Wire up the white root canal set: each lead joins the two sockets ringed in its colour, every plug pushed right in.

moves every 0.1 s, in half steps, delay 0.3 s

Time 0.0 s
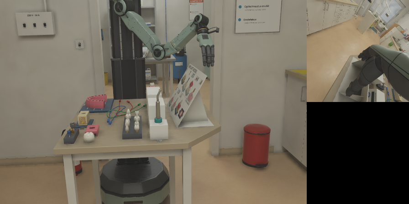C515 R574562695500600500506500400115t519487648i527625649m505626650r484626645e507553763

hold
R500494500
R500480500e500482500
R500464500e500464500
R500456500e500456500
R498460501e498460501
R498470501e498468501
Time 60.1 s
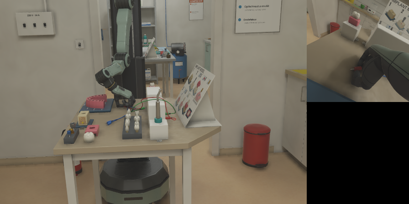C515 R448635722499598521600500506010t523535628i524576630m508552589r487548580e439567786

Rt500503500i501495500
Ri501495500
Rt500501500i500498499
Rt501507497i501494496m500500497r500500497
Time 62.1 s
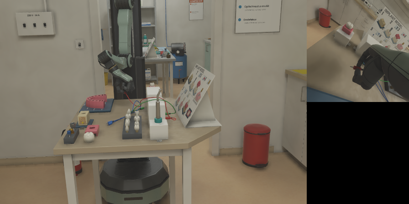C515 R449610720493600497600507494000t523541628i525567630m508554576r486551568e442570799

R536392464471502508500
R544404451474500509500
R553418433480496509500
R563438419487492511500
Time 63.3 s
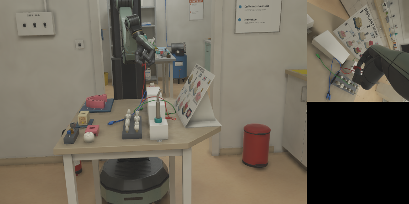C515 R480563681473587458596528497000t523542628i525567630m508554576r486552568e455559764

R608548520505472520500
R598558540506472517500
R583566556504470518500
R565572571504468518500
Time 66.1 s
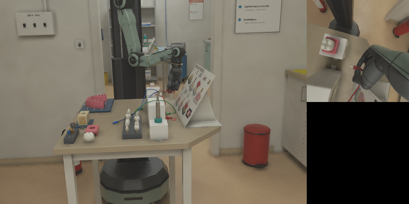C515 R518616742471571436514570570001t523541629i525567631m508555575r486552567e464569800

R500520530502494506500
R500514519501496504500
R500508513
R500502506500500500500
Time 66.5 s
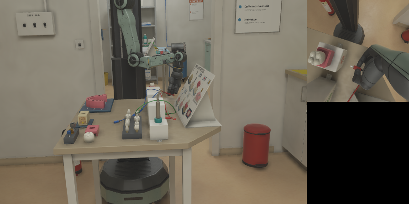C515 R518623752469568433503571571000t523541628i525567631m508555575r486552567e462569804

hold
hold
hold
R500500500
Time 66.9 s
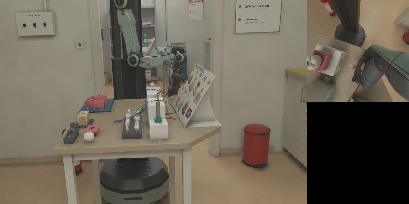C515 R518624754469568433502571571000t523542628i525567631m508555575r486552567e462570805

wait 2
R489500499500492494500
R478502499500484487500
R470502500500480483500i502492495r500500501
R470502500500478481500t501509496i502491494
R477502502499482485500t501510495i502489493
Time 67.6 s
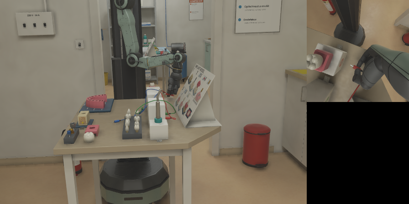C515 R517624754474569432501571571000t523542628i525567631m508555575r486552567e460570806

R487500500499490492500t501512495i502488493
R496500499t501513494i503486492
Ri503487492
Rt501508496i502491494r500500499
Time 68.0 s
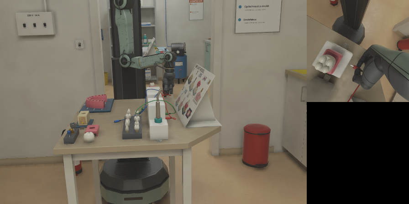C515 R512625754492571430500570571000t523542628i525567631m508555575r486552568e447571812

Rt500506497i501493495
Ri499493496
hold
R500500500500498500500
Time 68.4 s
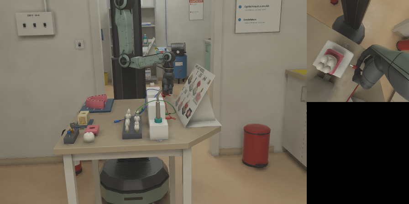C515 R512625754493571430500571571000t523542628i526567631m508555575r486552567e445571812

R494502500
R485502499
R481502500
R485500499
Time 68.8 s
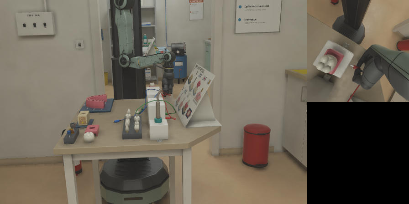C515 R511625754494571429499571571000t523542628i525567631m508555575r486552567e445571812

R491500499
Rt502508497i502491495r500500501
Rt502509496i502490494
Rt502511495i503488493
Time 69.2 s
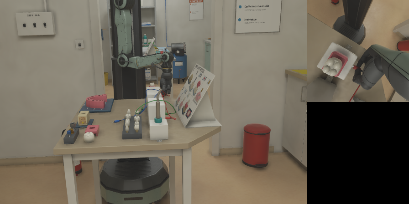C515 R509625754494571429500571571000t522542628i525567631m508555575r486552567e443571814

R494500500t502515493i503485491m500499501
R487500500501502496500t503521488i504479485
R483498500500502494500t503521488
R478498499500502494500t505523488i504477484
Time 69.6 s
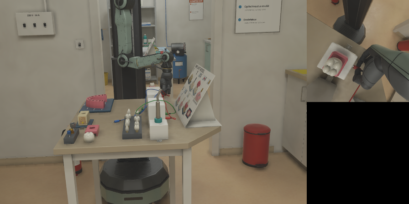C515 R509625754494571429499571571000t523542628i527566631m508555575r486552568e443571814

R478498497500502494500
R478500497500504494500
R478500497500504494500t505522487
R476500498501498497500
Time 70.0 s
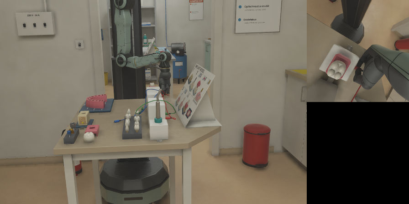C515 R507625754497571429504571571000t520543628i525567632m508554576r486552568e440571816

R475502500501492502500
R477504500501496508500
R483502500500500513500
R485502499499502511500
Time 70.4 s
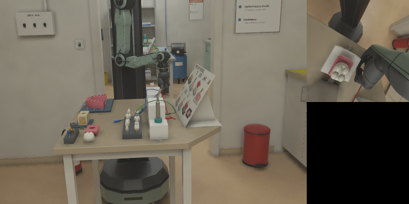C515 R506624753499571430507570571000t518544628i525567632m508554576r486552568e437571818

R483502500
hold
hold
R492500501t504511494i502487492
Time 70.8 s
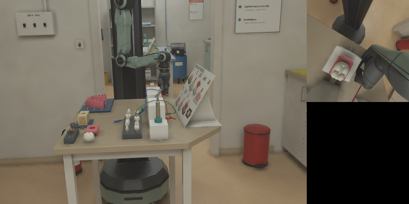C515 R505625753495571429503571571000t518544628i525567632m508554576r486552568e439571816

R501500502t501500500i500499500
R504500501t500499500i500501500
R504500499501498502500
R506500500499496504500t499499500i500501500
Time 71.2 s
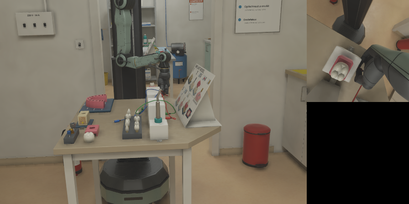C515 R505625753494571430502571571000t518543628i524567632m508554576r486552568e439571816

R509498501501498502500i500501500
R511486509504508499500t500495499i500505499m500500501r500500501
R510472516508518493500t502491500i499509498m500499506r500498505
R512460515511526490500t503489502i499510498m500500507r500499506
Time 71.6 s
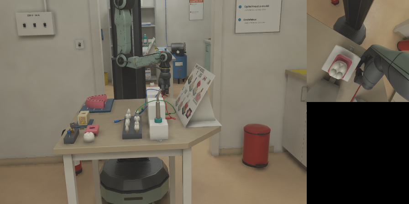C515 R506625754494570429500571571000t518542628i524569633m508554576r486552568e441571815

R513452508514536487500t503492501i499508499m500500507r500499506
R514444497515548482500t502497500m500500507r501499506
R511440483516558478500t502500499m500499506r501498505
R502446470515562476500t501501500r501498504
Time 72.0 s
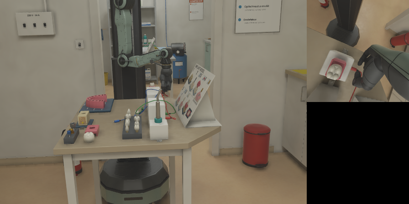C515 R508618757487576436516565574015t520532629i523579630m508553582r486551573e443571814

R490452459514562478500r500499502
R475462453514562480500
R463470449514562480500
R452474447513564483500
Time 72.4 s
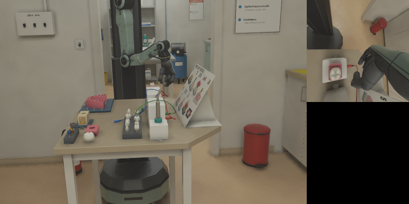C515 R509606753477585454558551564017t522531629i523582630m508552589r487548579e448571810

R443476446513564483500
R439478447515562482500
R437480448513562483500
R437482446511562482500
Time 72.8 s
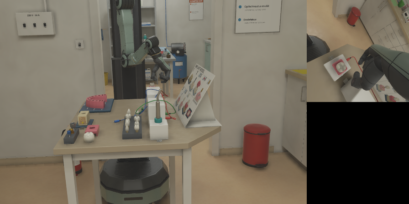C515 R500599743473594477589533532016t522531629i523582630m508552589r487548579e449571807

R435484446511560482500
R432492445510560480500
R429500440508562480500
R429514436508562480500
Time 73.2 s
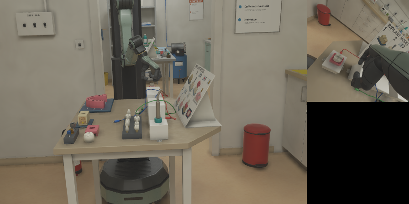C515 R486595732483599499598517489016t522531629i523582630m508552589r487548579e447571806

R433530430507562478500
R449554427510560480500
R469574428511554482500
R493580437509544484500
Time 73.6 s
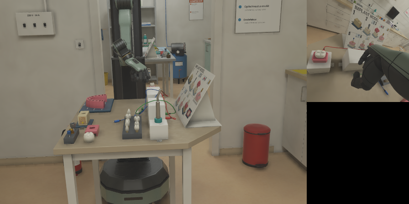C515 R473595720500600510586505450016t522531629i523582630m508552589r487548579e445571805

R512578449507534489500
R519566462506524494500
R520552472502516495500
R515536482501510496500
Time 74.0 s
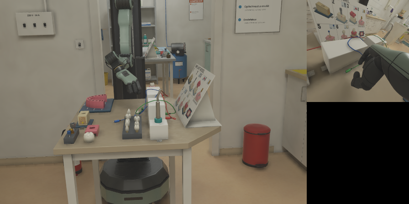C515 R466611704523596515557499418016t522531629i523582630m508552589r487548579e444571802

R511522490499506498500
R507510495
hold
R503502501500500500500
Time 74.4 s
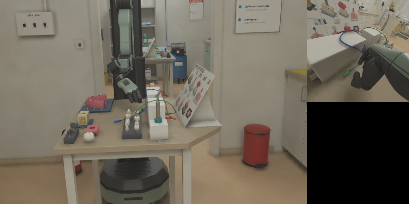C515 R469621698529594516547500412016t522531629i523582630m508552589r487548579e444570799

hold
hold
R514516504500496500500
R525534506502494499500
R523542505501496497500
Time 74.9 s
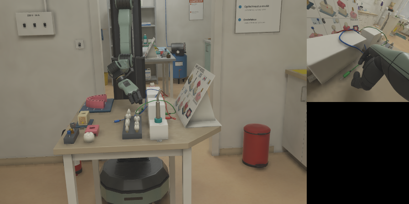C515 R470622698529594515546500411016t522531629i523582630m508552589r487548579e444570799

R514540504499498498500
R505534502500496500500
R496526501499494503500
R490514501497490503500
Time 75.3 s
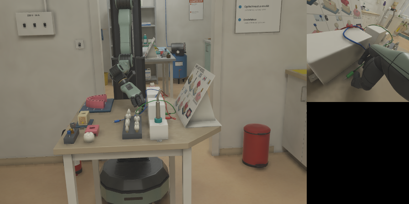C515 R474628699530594517548500412016t522531629i523582630m508552589r487548579e445570799

R486504503497484503500
R484500503498482505500
R484500503496484506500
R487500505496484506500
